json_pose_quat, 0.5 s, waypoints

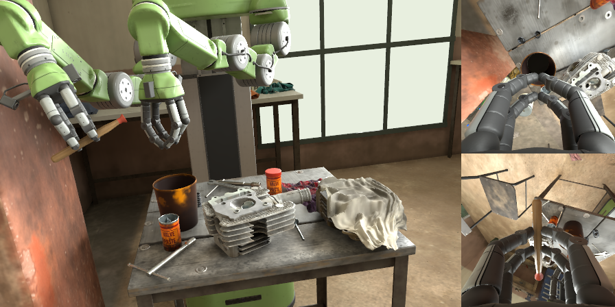R 669 -307 257, 28 40 -87, -92 -13 -36, 7, tips 18 -12 146, 18 11 146, -18 11 146, -18 -12 145. L 563 -163 209, 0 1 -100, 47 88 1, 0, tips 19 6 146, 18 -7 146, -18 -6 146, -18 7 146. Base. Camera 1329 -98 398, -95 9 -29, 12 99 -9
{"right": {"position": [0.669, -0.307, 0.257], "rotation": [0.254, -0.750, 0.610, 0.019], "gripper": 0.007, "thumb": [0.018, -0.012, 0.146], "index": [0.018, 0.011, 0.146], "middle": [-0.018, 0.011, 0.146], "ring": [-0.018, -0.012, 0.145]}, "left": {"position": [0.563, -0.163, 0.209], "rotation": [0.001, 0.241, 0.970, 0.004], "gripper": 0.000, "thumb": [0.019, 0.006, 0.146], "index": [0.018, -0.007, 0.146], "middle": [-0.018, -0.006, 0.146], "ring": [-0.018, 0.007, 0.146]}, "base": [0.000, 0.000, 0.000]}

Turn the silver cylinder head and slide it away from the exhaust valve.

{"right": {"position": [0.670, -0.312, 0.259], "rotation": [0.252, -0.750, 0.611, 0.016], "gripper": 0.000, "thumb": [0.018, 0.012, 0.133], "index": [0.019, -0.024, 0.122], "middle": [-0.017, -0.023, 0.124], "ring": [-0.017, 0.024, 0.122]}, "left": {"position": [0.564, -0.163, 0.206], "rotation": [0.003, 0.241, 0.971, 0.001], "thumb": [0.019, 0.004, 0.145], "index": [0.018, -0.005, 0.144], "middle": [-0.018, -0.003, 0.145], "ring": [-0.018, 0.004, 0.145]}, "base": [0.000, 0.000, -0.001]}
